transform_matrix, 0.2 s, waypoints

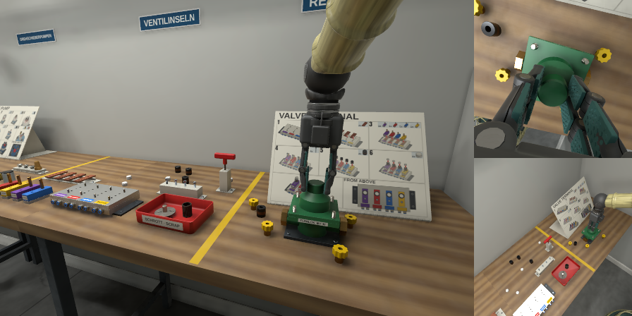R 824 -140 130, 0 1 -100, 16 -99 -1, 35. Base. Camera 308 -229 321, 84 48 -26, 49 -87 -1
matrix: 0.988 0.157 -0.003 0.824 0.157 -0.988 0.006 -0.140 -0.002 -0.006 -1.000 0.130; gripper: 0.035
base: 0.000 0.000 0.000

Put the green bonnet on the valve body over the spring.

matrix: 0.988 0.157 -0.003 0.824 0.157 -0.988 0.004 -0.140 -0.003 -0.005 -1.000 0.130; gripper: 0.049
